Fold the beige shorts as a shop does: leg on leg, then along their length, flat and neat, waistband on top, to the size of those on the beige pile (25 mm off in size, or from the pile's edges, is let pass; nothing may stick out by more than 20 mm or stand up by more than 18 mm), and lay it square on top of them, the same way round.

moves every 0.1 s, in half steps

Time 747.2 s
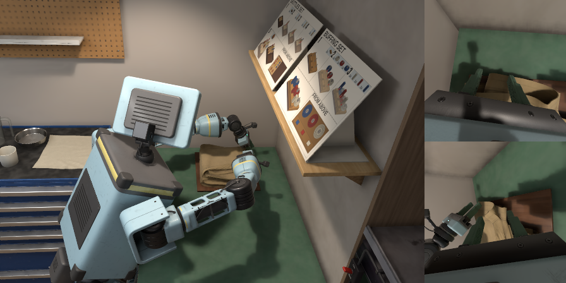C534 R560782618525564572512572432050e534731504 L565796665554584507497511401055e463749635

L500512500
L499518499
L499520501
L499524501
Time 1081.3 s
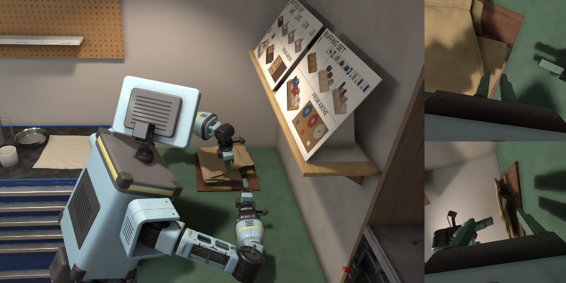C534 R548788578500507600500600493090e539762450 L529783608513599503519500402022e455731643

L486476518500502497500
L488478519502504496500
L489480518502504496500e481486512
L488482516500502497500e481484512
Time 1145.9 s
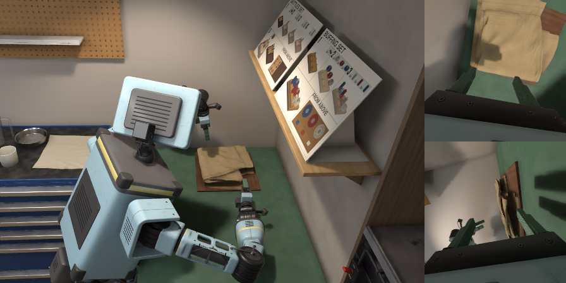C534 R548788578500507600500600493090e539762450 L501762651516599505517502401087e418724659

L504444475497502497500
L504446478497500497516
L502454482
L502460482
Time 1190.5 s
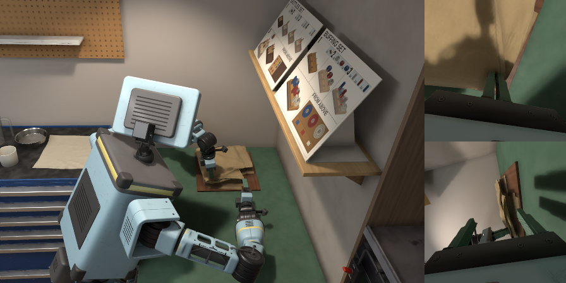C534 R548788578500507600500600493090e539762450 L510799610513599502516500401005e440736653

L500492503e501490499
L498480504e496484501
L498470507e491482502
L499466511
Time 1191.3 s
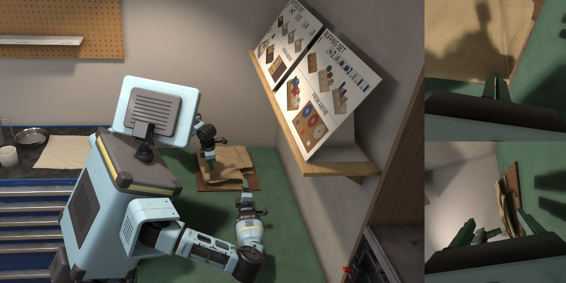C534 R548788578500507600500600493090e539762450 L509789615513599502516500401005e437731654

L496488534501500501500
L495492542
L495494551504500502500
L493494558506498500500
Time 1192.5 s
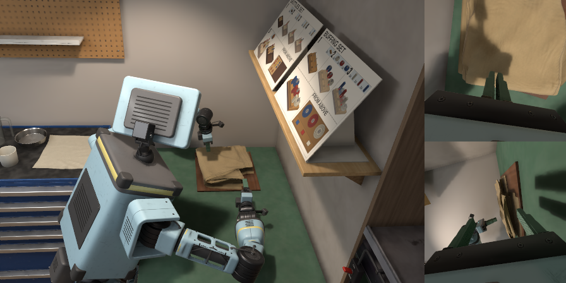C534 R548787578500507600500600493090e539762450 L504787651511599510517508402005e423731659

L494506556506500500500
L493506549
L495508539
L497510530
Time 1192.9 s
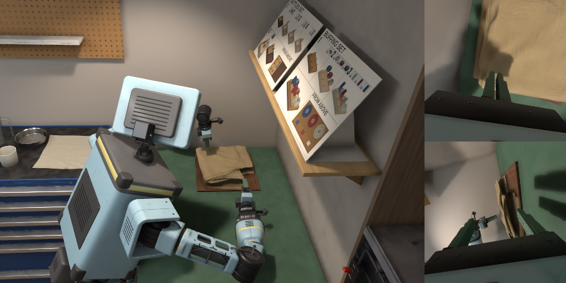C534 R548787578500507600500600493090e539762450 L503788662511599512517510402005e421733659

L498516521
L498520515
L498528513
L500532508e503504500
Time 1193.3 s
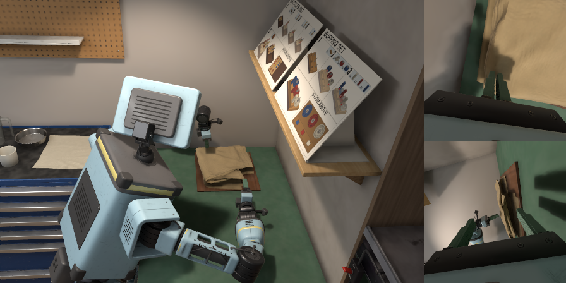C534 R548788578500507600500600493090e539762450 L502793666511599512517510402005e420735660

L500530506
L500526503
L499522501
L501516501
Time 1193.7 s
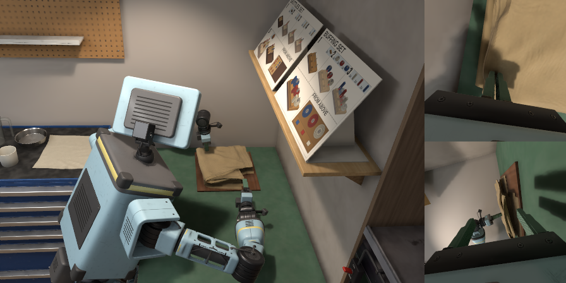C534 R548788578500507600500600493090e539762450 L502798667511599512517510402005e420736660

hold
L500504500
hold
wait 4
L500490500
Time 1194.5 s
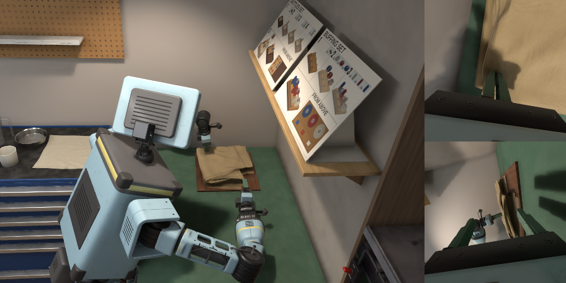C534 R548788578500507600500600493090e539762450 L502799667511599512517510402005e420736660

L500476500
L499464499
L500456497
L500450494
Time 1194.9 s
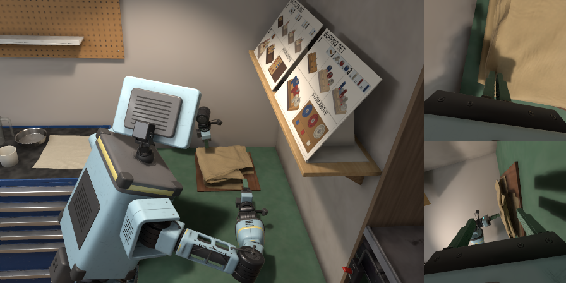C534 R548788578500507600500600493090e539762450 L502792667511599512517510402005e420734660

L499448490500500500515
L499444482499500499500
L499442472496500498535e496476498
Re500498500 L497440464493500495500e493474498
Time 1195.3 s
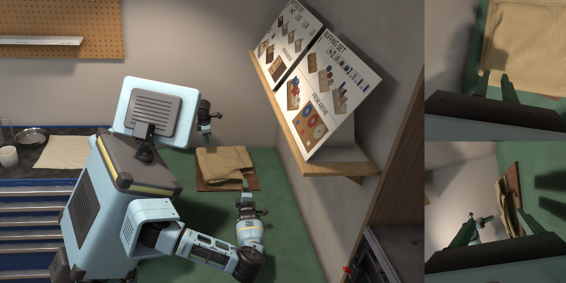C534 R548788578500507600500600493090e539762450 L502780663512599511517508402033e419730659

L498440459493502495526e493478498
L496442460494502497500e497478497
L500434462496500496526
L500438465494500497500
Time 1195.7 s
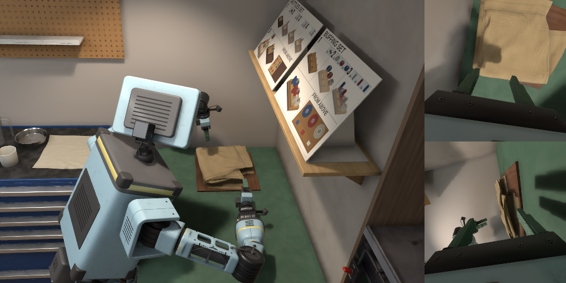C534 R548787578500507600500600493090e539762450 L502766654516599506517504401073e418725659

L502442469496500498526
L501444472
L501450475499500499516
L501454477
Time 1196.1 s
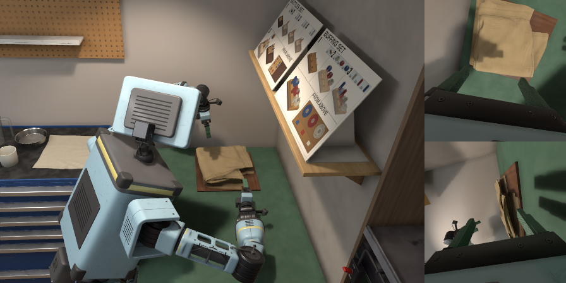C534 R548788578500507600500600493090e539762450 L502754648517598504517501401110e420721658

L501458480497502500500
L501466483
L501474489499500499500
L500484494
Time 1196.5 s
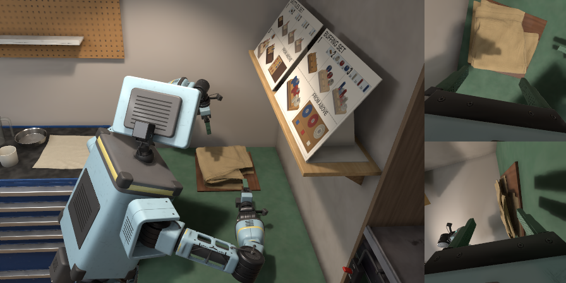C534 R548788578500507600500600493090e539762450 L502746644517598503516500401110e422718656

L500494497
hold
hold
L503510506501500501485
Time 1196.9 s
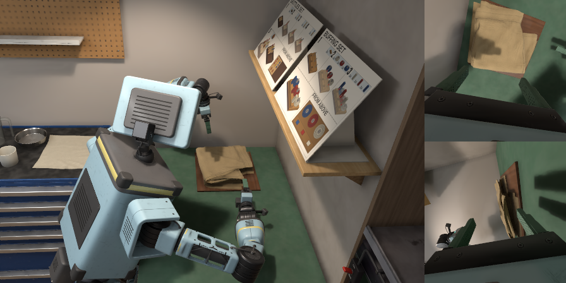C534 R548788578500507600500600493090e539762450 L502746644518598503516500401110e422717656

L504520513501500501470e500500500
L508528517503500500500
L508530520503500500478
L508536520503500500500
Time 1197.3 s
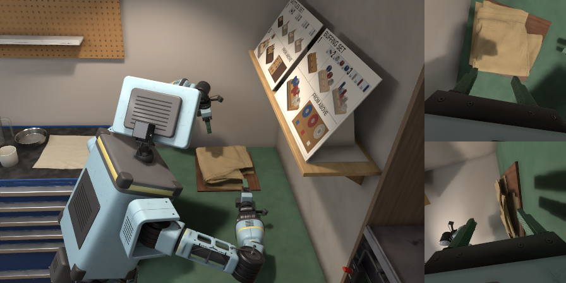C534 R548787578500507600500600493090e539762450 L504751647517598504516502401066e422719657

L509540524504498502484
L510546526
L511550527504500502484
L510552529
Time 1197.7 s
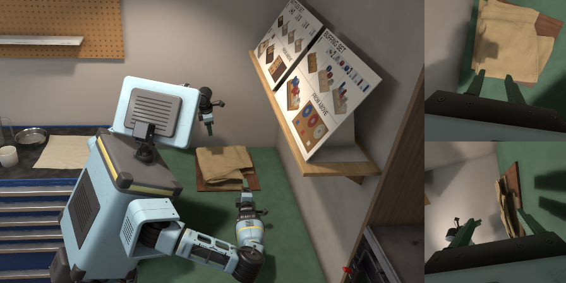C534 R548788578500507600500600493090e539762450 L506761653516599507517505401036e423723657

L510554529504500502484
L511556530e504516502
L511556530504498502487e508514500
L511554530e507520502
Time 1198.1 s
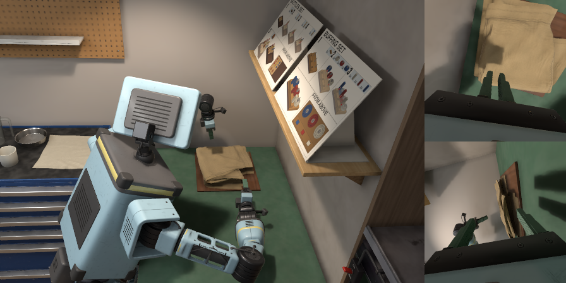C534 R548788578500507600500600493090e539762450 L508773659514598510517508402007e424727658

L511554530504500502500e511520501
L510554529503500503500e513518499
L509554524e510518499
L505550517501500501500
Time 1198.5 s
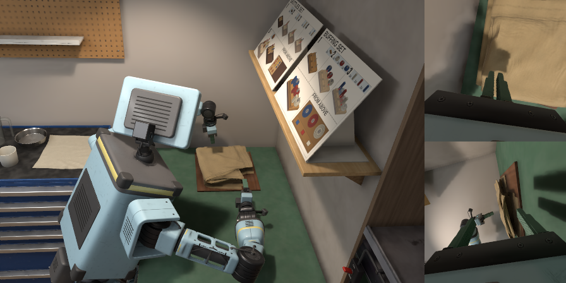C534 R548788578500507600500600493090e539762450 L510785665512599512517509402007e427731658

L502546511
L502542509
L501538504
L501534501
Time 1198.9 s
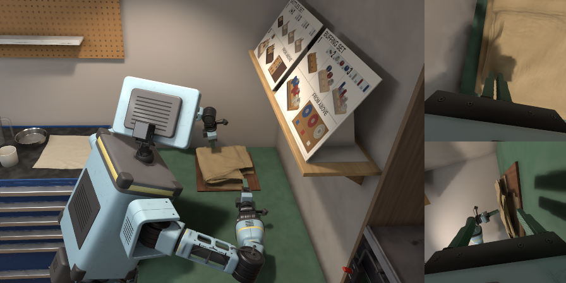C534 R548787578500507600500600493090e539762450 L510794667512599512517510402007e428735658

L501528501
L500520500
L500514500500500500497
L500508500
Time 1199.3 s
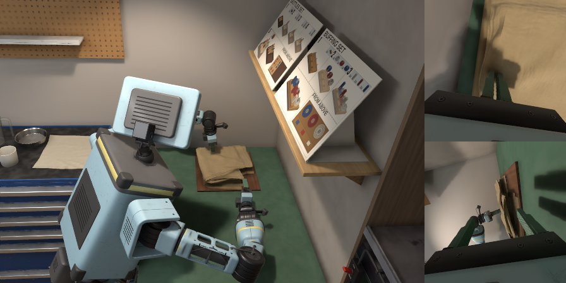C534 R548787578500507600500600493090e539762450 L511799668512598513517510402003e428737658

L500506500500500500505
hold
hold
hold
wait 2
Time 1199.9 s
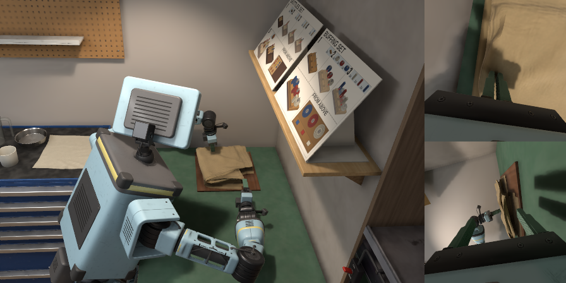C534 R548788578500507600500600493090e539762450 L511799668512598513517510402006e428737658

L499490499
L499474499
L496464498
L489460497
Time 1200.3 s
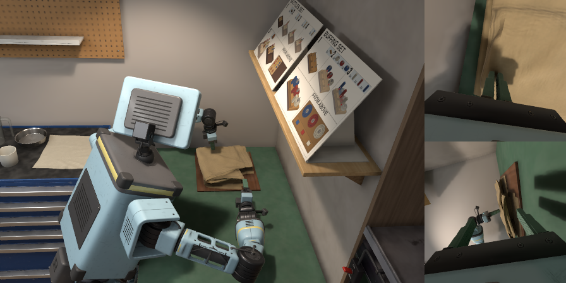C534 R548788578500507600500600493090e539762450 L510795667512598513517510402006e427736658

L473466494e476480506
L458474492500500503500
L448492490500500506500
L445512490
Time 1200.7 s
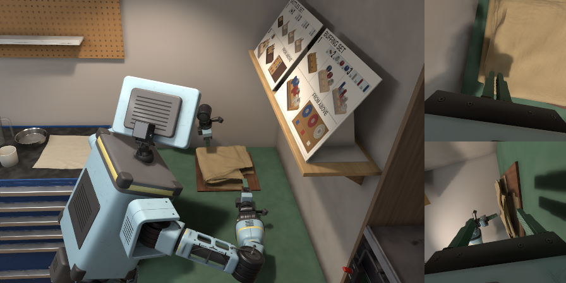C534 R548788578500507600500600493090e539762450 L502789666510599512517511402006e420733660

L462526494
L480532496499500501500
L494534497
L499534499
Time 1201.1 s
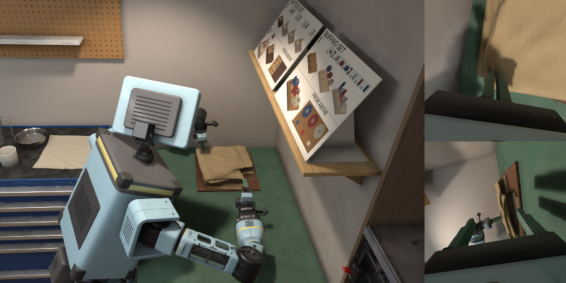C534 R548788578500507600500600493090e539762450 L497796665509599512517510402006e415736661

L500526500
L500518500
L500512500500500500497
hold
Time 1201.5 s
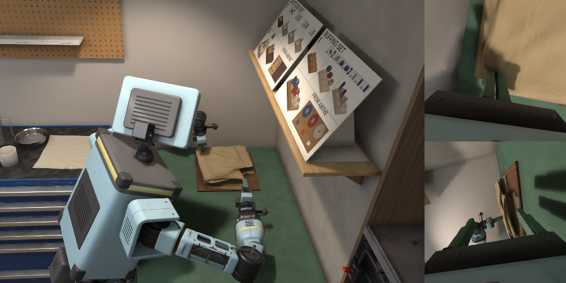C534 R548787578500507600500600493090e539762450 L496799665509599512517511402000e415737661

L501506501499500501508
hold
hold
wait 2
L501498499
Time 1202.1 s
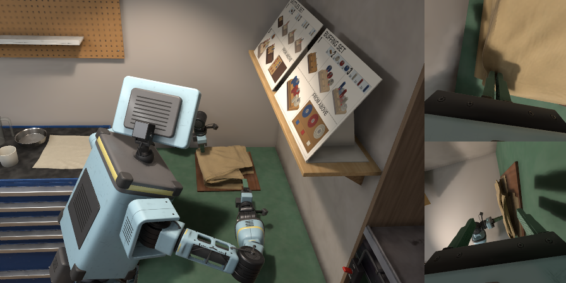C534 R548788578500507600500600493090e539762450 L496799665509599512517510402005e416737661

L501488499
L501476499
L500466497e497484500
L500458497e501478499
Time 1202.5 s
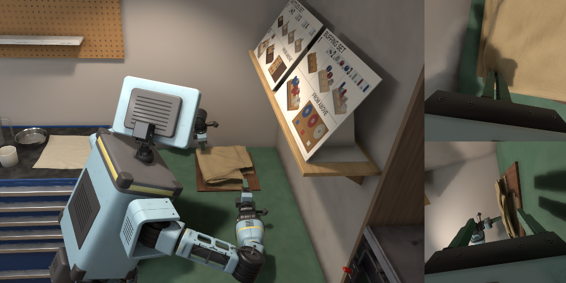C534 R548788578500507600500600493090e539762450 L497794664509599512517510402006e415735661

L499452496
L502448490
L502448485499500499514
L505440476496500496500
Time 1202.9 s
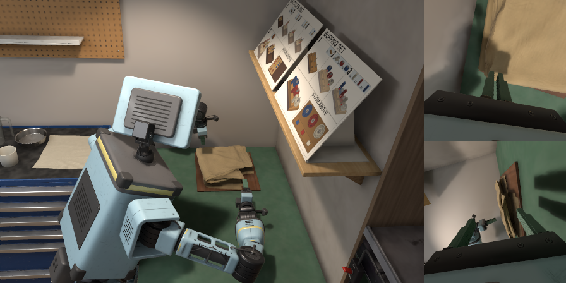C534 R548788578500507600500600493090e539762450 L497783662510599511517509402014e415731660

L507440469493502493526
L509440465493502493500
L509440465495500494526e502474496
L510438467496500496500
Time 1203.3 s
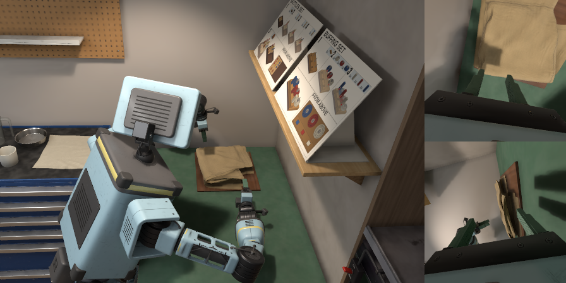C534 R548788578500507600500600493090e539762450 L498772656514599507516505401047e415727660

L507440469496500498526
L507442472496500498500
L510444475497500497526
L507450478
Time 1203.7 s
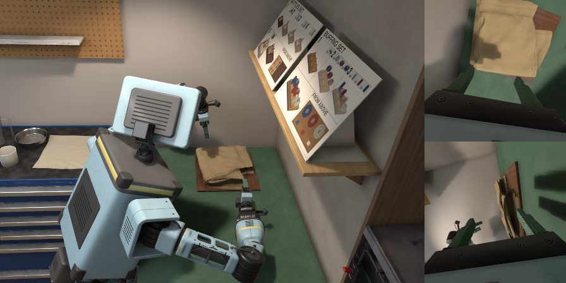C534 R548788578500507600500600493090e539762450 L501757649517598504516501401094e418722658

L505454479499502499516
L506462483
L506468486
L505474487
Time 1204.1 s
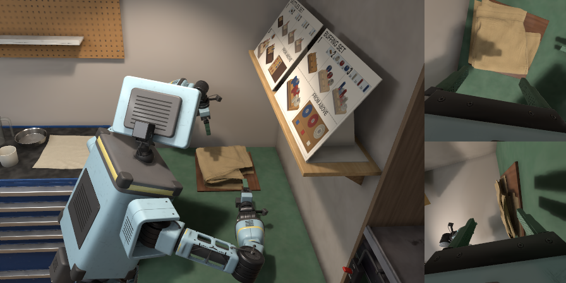C534 R548788578500507600500600493090e539762450 L502749645518598503516501401110e421718657

L502482493
L502490496e502488496
hold
L500500500
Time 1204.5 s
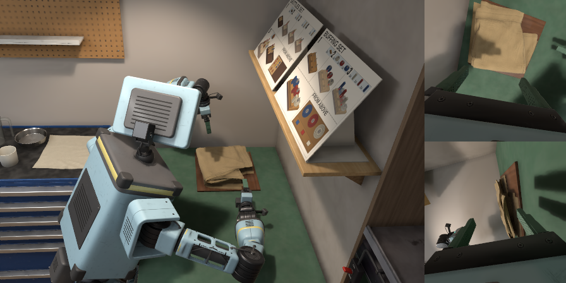C534 R548788578500507600500600493090e539762450 L502746644518598503516501401110e422716656

hold
hold
R497494500497500500500
R494486500494498500507
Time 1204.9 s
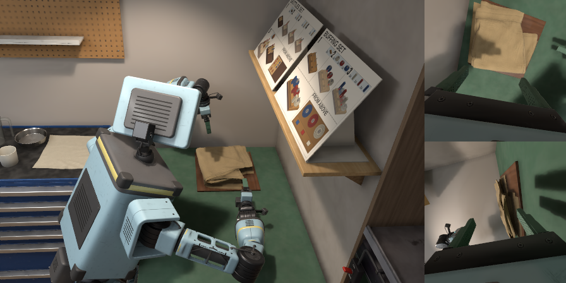C534 R548787578500508600500600492090e539762449 L502746644518598503515500401110e422716656

R493476498492498500500
R492474500490500498507
R490470501487500498500
R489468499486500499506
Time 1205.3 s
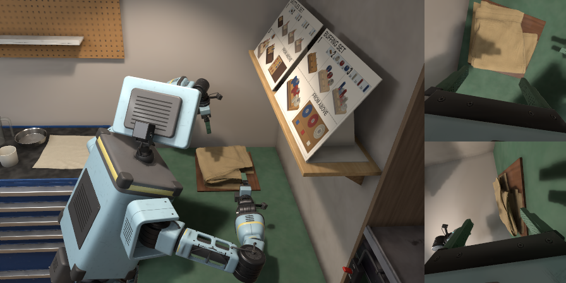C534 R546780578499517599501599483109e539758448 L502746644518598503515500401110e422716656

R486462499486500499500
R484462501486500499500e504478499
R486460499486500499500e507466502
R484462501485500498500e507464505
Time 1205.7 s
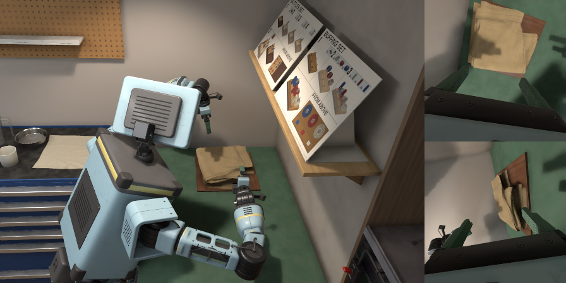C534 R542772578500527596501596473110e540754448 L502746644518598503515500401110e422716656

R483466499485498498500
R484466501487498498500
R486470499489500499500
R487472501489500499500
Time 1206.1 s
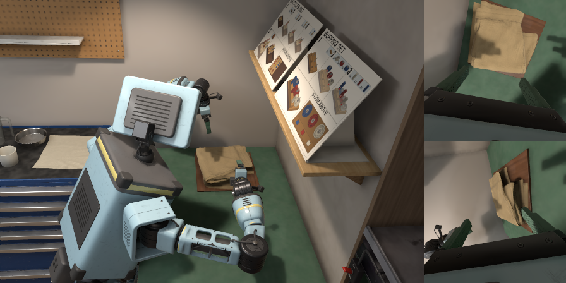C534 R539765578500537593502593463110e541747449 L502746644518598503515500401110e422716656

R487478501490500498500
R490482501493500498500
hold
hold
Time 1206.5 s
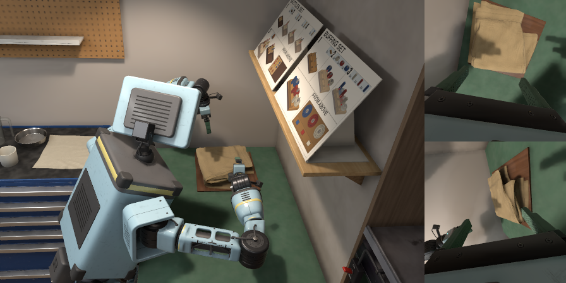C534 R537762578500541591503591459110e542743450 L502746644518598503515500401110e422716656

hold
R500500500
hold
hold
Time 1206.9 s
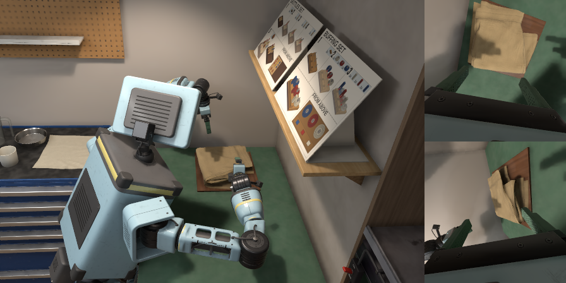C534 R537762578500541591503591459110e542743450 L502746644518598503515500401110e422716656

hold
hold
hold
hold
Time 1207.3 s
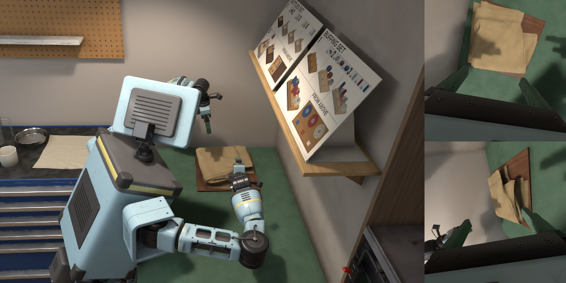C534 R537762578500541591503591459110e542743450 L502746644518598503515500401110e422716656

done
